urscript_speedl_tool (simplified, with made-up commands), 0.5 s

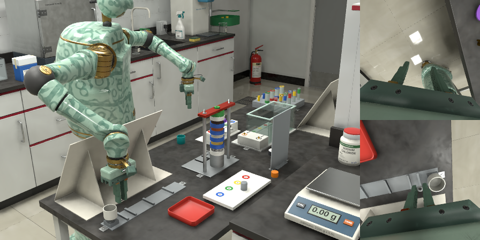R -211 710 1198, 0 100 0, -66 0 -75, 15. L 26 721 2169, 1 100 0, 14 0 -99, 55. Base. Camera 794, -1 35 94, 100 3 0

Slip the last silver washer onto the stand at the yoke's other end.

right: speedl(in_tool([0.156, 0.116, -0.049, 0.00, 0.00, 0.00]), a=5)
right: rq_move(255)
left: speedl(in_tool([0.000, 0.000, 0.000, 0.00, 0.00, 0.00]), a=5)
left: rq_move(128)
set_base([0.000, 0.000, 0.000])
